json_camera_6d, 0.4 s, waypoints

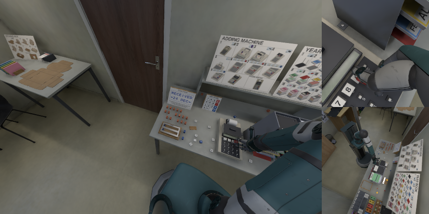R 530 266 760, -41 19 89, 81 52 26, 0, tips 54 48 116, 21 48 121, 6 38 105. Base. Camera 851, 0 -59 -81
{"arm": {"position": [0.530, 0.266, 0.760], "rotation": [0.417, -0.830, 0.370, 0.810, 0.524, 0.262], "gripper": 0.000, "thumb": [0.054, 0.048, 0.116], "index": [0.021, 0.048, 0.121], "middle": [0.006, 0.038, 0.105]}, "base": [0.000, 0.000, 0.000]}

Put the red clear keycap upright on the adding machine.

{"arm": {"position": [0.553, 0.279, 0.776], "rotation": [0.430, -0.838, 0.336, 0.821, 0.518, 0.241], "gripper": 0.000, "thumb": [0.053, 0.048, 0.116], "index": [0.021, 0.048, 0.121], "middle": [0.006, 0.038, 0.105]}, "base": [0.000, 0.000, 0.000]}
